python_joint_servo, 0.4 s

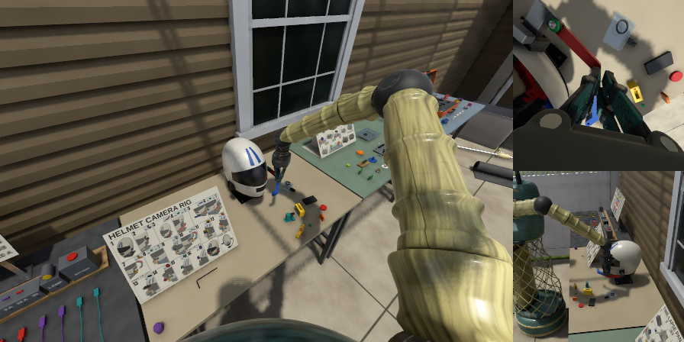R joints 112 31 29 80 -54 -49 -115, 863 -339 985, 1 0 -100, -64 -77 -1, 6. Torso joints 825. Base. Head -15 40. Camera 132 -23 1683, 74 -19 -64, -26 -97 0
arm.servo_j([1.953, 0.535, 0.505, 1.393, -0.950, -0.851, -2.010])
arm.gripper.move(0.006)
torso.move(0.825)
base.move(0.000, 0.000, 0.000)
head.move(-0.258, 0.699)

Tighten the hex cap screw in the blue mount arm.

arm.servo_j([2.018, 0.451, 0.338, 1.429, -0.778, -0.751, -1.194])
arm.gripper.move(0.000)
